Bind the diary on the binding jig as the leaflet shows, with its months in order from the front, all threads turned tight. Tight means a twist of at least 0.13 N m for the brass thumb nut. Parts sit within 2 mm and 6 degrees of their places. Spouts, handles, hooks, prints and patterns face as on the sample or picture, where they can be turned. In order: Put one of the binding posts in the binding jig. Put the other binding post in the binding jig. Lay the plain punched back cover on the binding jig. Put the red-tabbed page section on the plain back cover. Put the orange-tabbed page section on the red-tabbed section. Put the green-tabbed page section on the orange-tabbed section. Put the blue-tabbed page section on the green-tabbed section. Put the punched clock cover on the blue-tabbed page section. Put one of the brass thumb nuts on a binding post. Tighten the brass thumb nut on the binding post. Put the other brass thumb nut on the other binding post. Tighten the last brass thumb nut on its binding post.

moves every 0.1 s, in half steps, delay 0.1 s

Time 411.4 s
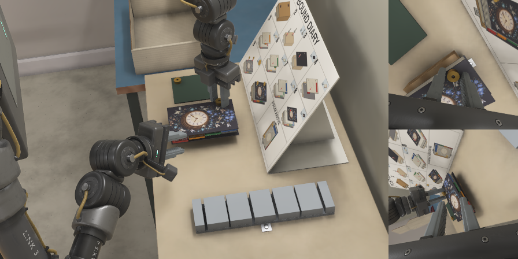C544 R474738490554552566477585452025e424733382 L495758543500600500585500448027e451666577

L500500500500386500500e500502500
L500500500500384500500e500498500
L500500500500386500500e500500500
L500498500500386500500e502496499
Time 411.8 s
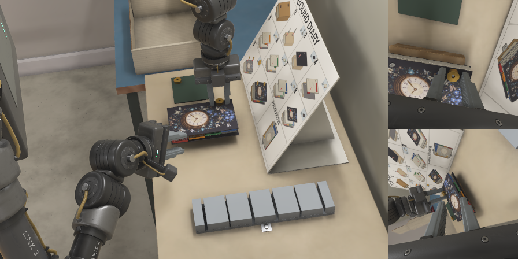C544 R474738490554552566477585452025e424733382 L495758543500600500597500525027e451666577

L498500500500386500500e502498499
L500500500500384500500e500498500
L498500500500384500500e500504500
L500500500500386500500e500504498
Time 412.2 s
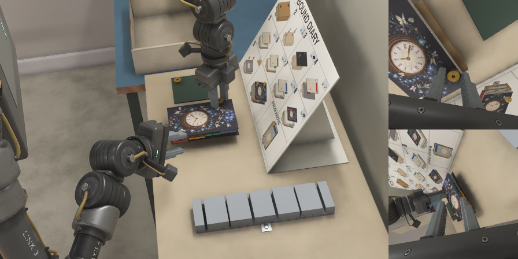C544 R474738489554552566477585452025e424733382 L495758543500600500558500582027e451666577

L500500500500386500500e500498500
L500500500500386500500
L500498500500390500500e498512500
L500500500500422500500
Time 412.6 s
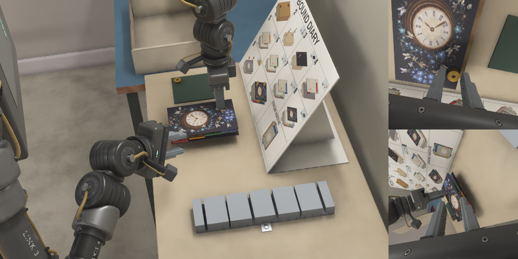C544 R474738489554552566477585452025e424733382 L495758543500600500473500596027e450667577

L500500500500464500500
hold
L500498500500500500473
hold
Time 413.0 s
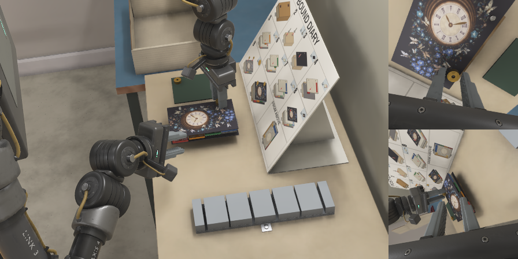C544 R474738490554552566477585452025e424733382 L495758543500600500458500591027e450668577

hold
hold
L500500500500502500500
L500500500500536500500
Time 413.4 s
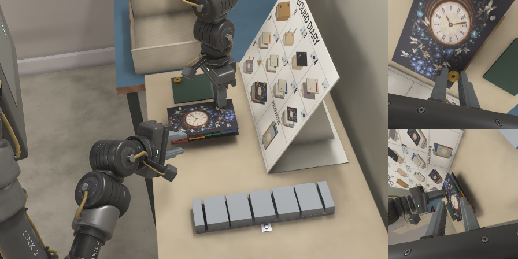C544 R474738490554552566477585452025e424733382 L495758543500600500459500591019e450668577

L500500500500578500500
L500500500500608500500
L500500500500614500500e507472498
L500500500500616500500
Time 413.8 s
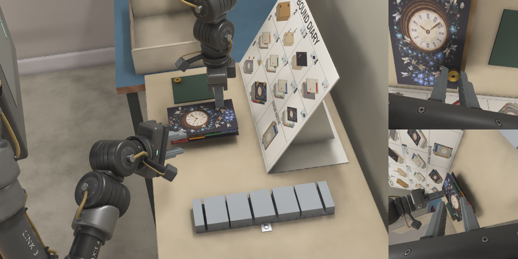C544 R474738490554552566477585452025e424733382 L495758543500600500522500598019e451664576

L500500500500614500500
L500502500500614500500e506470493
L500502500500616500500
L500502500500614500500
